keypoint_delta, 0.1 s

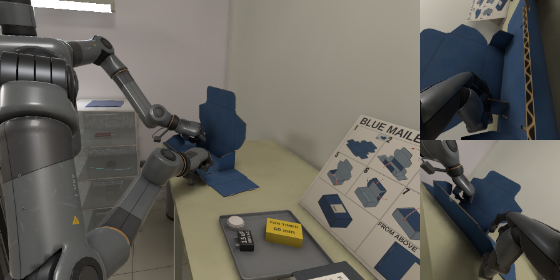R -13 365 750, 32 82 48, 45 -57 69, 29, tips 17 15 108, 27 78 109, 6 44 75, -13 40 67. L -25 367 1027, 42 76 49, -90 29 33, 0, tips 12 -37 106, 24 -49 109, 6 -45 64, -14 -43 57. Base. Camera 407, 1 32 95, 100 -4 0

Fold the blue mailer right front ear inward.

R528499512488503502483498513t500500501i500500500m500500500r500500500 L501510502498502498498502498t509481490i499519483m500500500r500500500 B500500500
